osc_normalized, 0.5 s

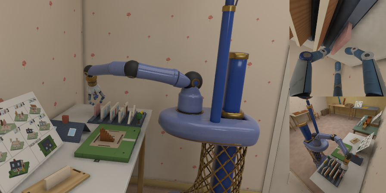R 678 -186 94, 1 -48 -88, 100 2 0, 44, tips 0 -30 147, 26 15 146, -26 15 146. Base. Camera 157 1310 522, 12 -96 -24, -99 -14 5

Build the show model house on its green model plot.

[0.003, 0.008, -0.192, -0.019, -0.007, -0.007, 0.62, 0.000, 0.048, 0.000, -0.030, -0.015, 0.000, 0.031, -0.019, 0.000, 0.000, 0.000, 0.000]
